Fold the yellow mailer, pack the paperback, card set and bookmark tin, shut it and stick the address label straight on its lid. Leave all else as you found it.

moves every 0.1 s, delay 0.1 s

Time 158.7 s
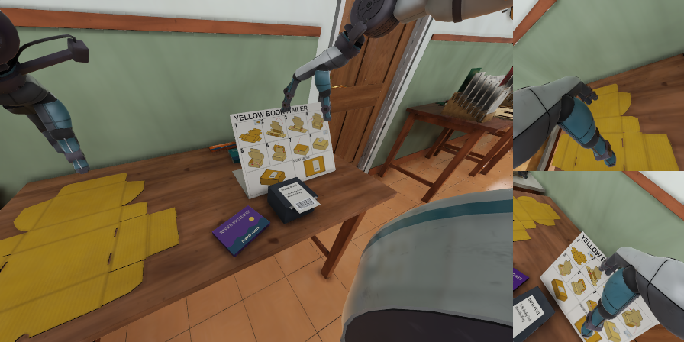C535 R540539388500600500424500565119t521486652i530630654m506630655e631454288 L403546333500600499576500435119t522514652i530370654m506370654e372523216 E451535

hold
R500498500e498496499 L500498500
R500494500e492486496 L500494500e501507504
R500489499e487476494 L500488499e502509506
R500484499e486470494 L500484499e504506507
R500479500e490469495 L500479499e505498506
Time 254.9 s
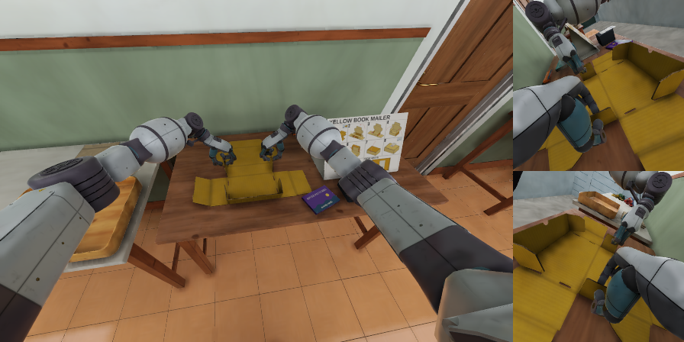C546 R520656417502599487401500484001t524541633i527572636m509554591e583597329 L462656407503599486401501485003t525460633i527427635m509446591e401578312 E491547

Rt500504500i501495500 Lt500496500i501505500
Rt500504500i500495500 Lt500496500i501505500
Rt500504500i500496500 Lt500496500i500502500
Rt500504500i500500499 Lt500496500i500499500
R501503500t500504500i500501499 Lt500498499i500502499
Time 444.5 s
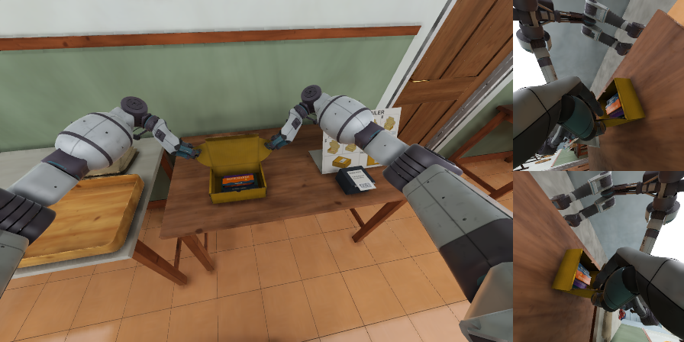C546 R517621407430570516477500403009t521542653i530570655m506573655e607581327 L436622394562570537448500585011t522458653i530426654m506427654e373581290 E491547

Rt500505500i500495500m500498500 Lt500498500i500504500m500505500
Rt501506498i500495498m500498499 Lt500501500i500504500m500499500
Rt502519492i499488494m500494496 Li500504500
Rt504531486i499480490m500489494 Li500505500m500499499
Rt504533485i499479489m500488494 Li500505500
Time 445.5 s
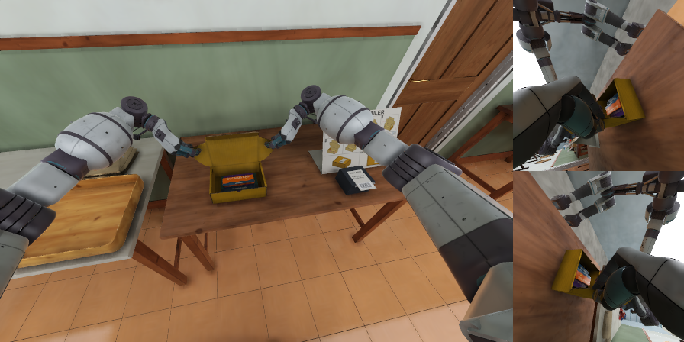C546 R517621407430570516478500403000t521548652i528564654m507569653e607581327 L436622394562570537448500586000t522452652i529435653m506430654e373581290 E491547

Li500521490
hold
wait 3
R501499499
R501498499 L500498499
R501498499
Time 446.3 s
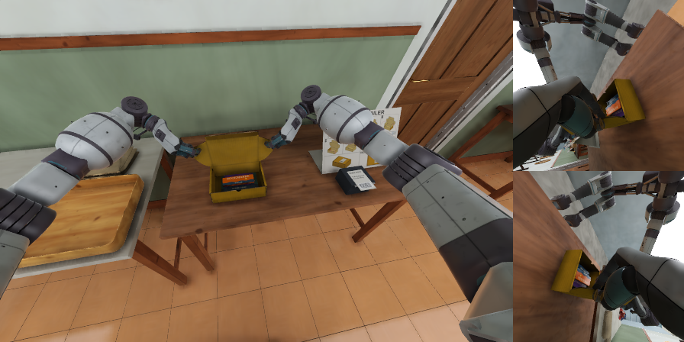C546 R517621407430570516478500403000t521548652i528564654m506569653e608581327 L436622394562570537448500586000t522452652i531436653m505431654e373581290 E491547

hold
L499500500500500500500
hold
hold
R501499498500502500500 L500500498500497500500
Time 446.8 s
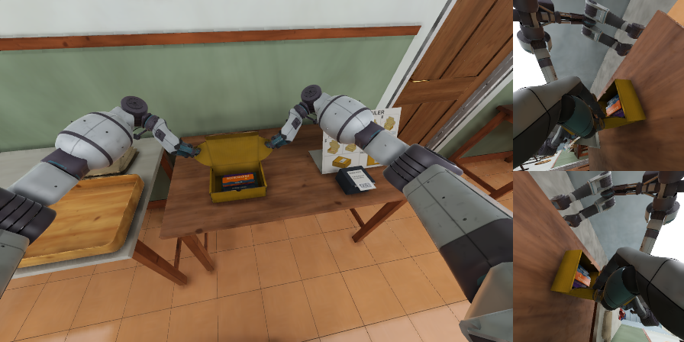C546 R517621407430570516478500403000t521548652i528564654m506569653e608581327 L436621394562570537449500586000t522452652i531436653m505431654e373581290 E491547

R500499495500505500500 L501500496500494500500
R500499491501511500500 L502500492500489500500e482502479
R500499487501518500500 L504499488500483500500
R499499483501524500500 L506499485501476500500
R497499481500528500500e545506465 L508499483501472500500
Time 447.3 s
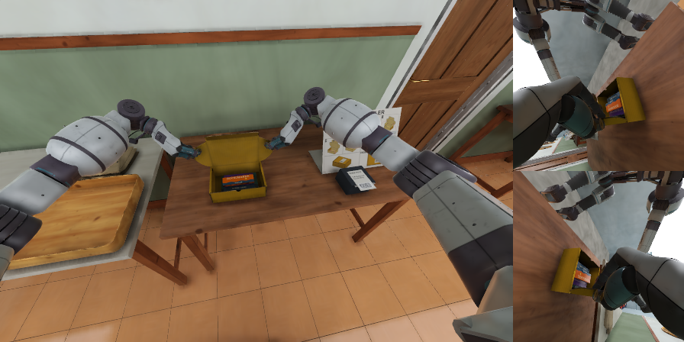C547 R517621404435570529460501408000t521548652i528564654m506569654e620585318 L437622391554570547434500575000t522452652i531436653m505431654e364583279 E491547

R494499480500531501500e544502465 L511499482500469500500
R491499480500532501500e541497466 L514499483500468499500
R489500480501532501500 L517500485500468499500
R486499482501530501500 L519500487501469499500
R484499484501528501500 L520500490501472499500e487487485
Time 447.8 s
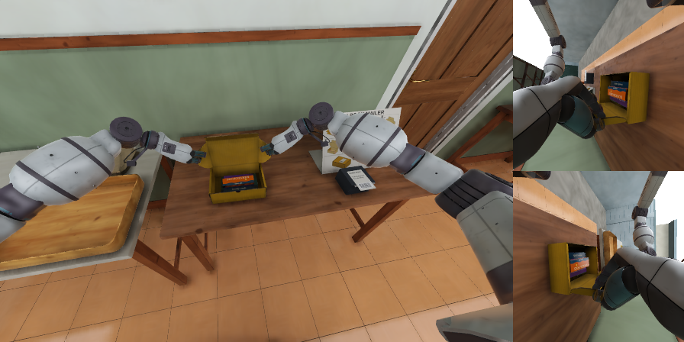C546 R514621396459570558420502441000t521548652i528564654m506569654e637583304 L442622385522570567405499532000t522452652i531436653m505431654e352582261 E491547

R481499487500525501500 L521500493501475499500
R480499490500522501500 L522499496500478499500
R479500492501520501500 L522500499500479499500
R480500494501519501500t503532486m501492496 L521500500501481500500
R485501492502516501500 L517501498502484500500
